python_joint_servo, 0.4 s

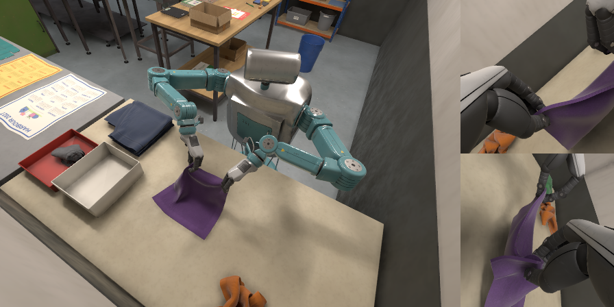R joints 118 41 -88 112 80 -56 3, 564 -76 953, 33 -7 -94, 38 92 7, 2, tips 17 41 123, 20 58 125, 4 59 125. L joints 116 45 -90 129 43 -72 85, 564 96 960, 34 -18 -92, -92 15 -37, 0, tips 16 -41 123, 20 -56 125, 5 -55 124. Torso joints 156. Base. Camera 923 282 1684, -55 -29 -79, -54 84 7
right.servo_j([2.054, 0.723, -1.536, 1.959, 1.394, -0.978, 0.060])
right.gripper.move(0.002)
right.move_thumb(0.017, 0.041, 0.123)
right.move_index(0.020, 0.058, 0.125)
right.move_middle(0.004, 0.059, 0.125)
left.servo_j([2.019, 0.790, -1.571, 2.259, 0.746, -1.261, 1.489])
left.gripper.move(0.000)
left.move_thumb(0.016, -0.041, 0.123)
left.move_index(0.020, -0.056, 0.125)
left.move_middle(0.005, -0.055, 0.124)
torso.move(0.156)
base.move(0.000, 0.000, 0.000)

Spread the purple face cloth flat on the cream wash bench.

right.servo_j([2.012, 0.754, -1.552, 2.039, 1.352, -0.961, 0.125])
right.gripper.move(0.000)
right.move_thumb(0.017, 0.054, 0.117)
right.move_index(0.020, 0.046, 0.120)
right.move_middle(0.004, 0.054, 0.122)
left.servo_j([1.995, 0.780, -1.609, 2.326, 0.718, -1.330, 1.550])
left.move_thumb(0.017, -0.057, 0.117)
left.move_index(0.020, -0.044, 0.120)
left.move_middle(0.005, -0.051, 0.122)
